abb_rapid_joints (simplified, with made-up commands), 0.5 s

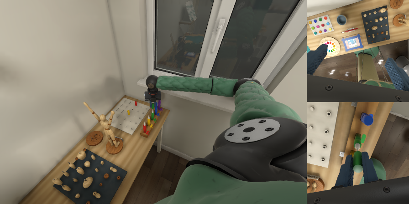R joints 39 66 -56 108 68 -83 70, 664 -447 976, 0 0 -100, -53 -85 0, 17. L joints 144 61 -115 120 123 -99 56, 563 308 1551, 0 0 -100, 0 -100 0, 110. Torso joints 889. Base. Head -37 43. Camera 128 -50 1653, 58 -43 -69, -60 -80 0
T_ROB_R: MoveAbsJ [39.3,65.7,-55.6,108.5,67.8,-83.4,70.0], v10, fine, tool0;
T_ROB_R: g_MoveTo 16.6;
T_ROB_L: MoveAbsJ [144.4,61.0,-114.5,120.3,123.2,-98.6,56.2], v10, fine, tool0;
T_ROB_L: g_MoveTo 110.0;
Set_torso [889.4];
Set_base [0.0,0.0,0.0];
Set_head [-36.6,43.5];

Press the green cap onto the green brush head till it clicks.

T_ROB_R: MoveAbsJ [37.6,64.3,-56.4,106.3,65.8,-81.2,69.5], v80, fine, tool0;
T_ROB_R: g_MoveTo 0.4;
